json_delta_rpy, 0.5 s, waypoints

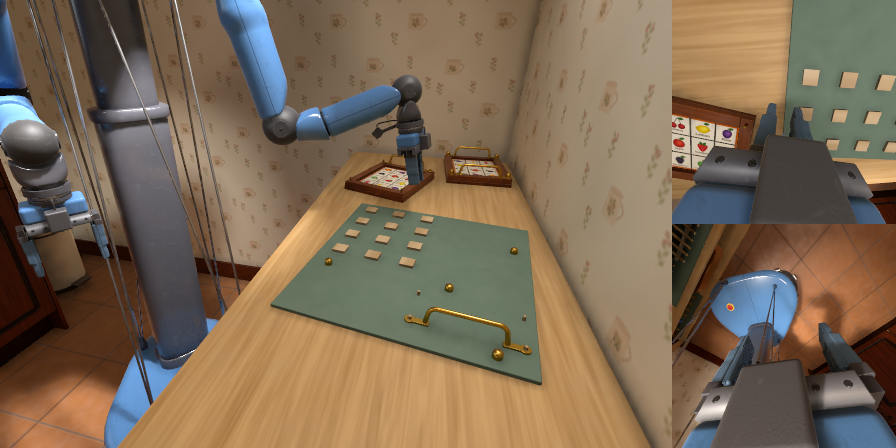R 159 -211 855, 0 0 -100, 0 -100 0, 94. L 350 558 902, 19 8 -98, 37 -93 0, 23. Base. Camera 945 -206 1233, -69 57 -44, 63 77 0

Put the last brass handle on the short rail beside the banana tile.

{"right": {"position": {"x": 0.1, "y": 0.1, "z": 0.0}}, "left": {"position": {"x": 146.2, "y": -133.1, "z": 0.4}, "rotation": {"roll": -0.1, "pitch": -0.4, "yaw": 2.8}}, "base": {"forward": 0.0, "left": -0.1, "turn_left": 0.0}}
